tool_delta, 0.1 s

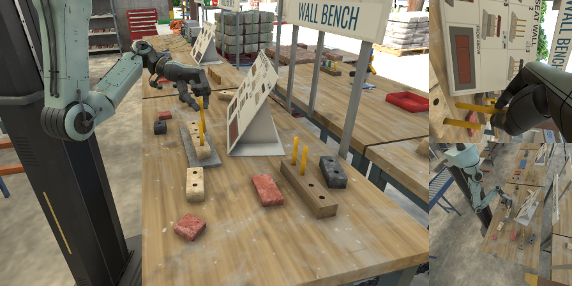R -55 325 826, 34 61 -72, 93 -11 34, 0, tips 19 41 149, 22 68 150, 8 52 83, -13 50 74. Base. Camera 1359, -2 49 87, 100 4 0

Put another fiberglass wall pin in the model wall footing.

R519488491494502495500t501504499i500496499m499500500r500500500 B500500500
